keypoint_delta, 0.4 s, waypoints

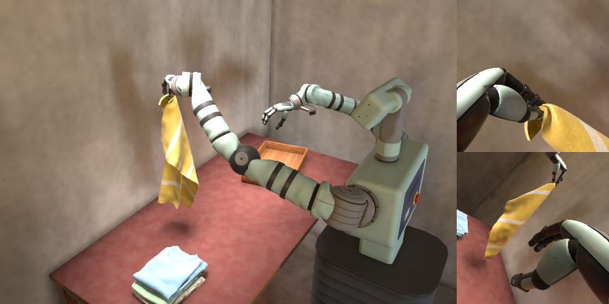R 161 729 1493, -48 87 -15, -83 -50 -26, 50, tips 13 8 104, 18 71 105, 4 71 105. L -217 530 1340, -33 82 46, 48 57 -67, 0, tips 10 -30 106, 18 -42 105, 3 -42 106. Base. Camera 1151, -1 50 87, 100 2 0

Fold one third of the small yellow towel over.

R500500500504502501496498499t500500500i500501500m500500500 L519507510500509476496512474t505474490i497515493m502508496
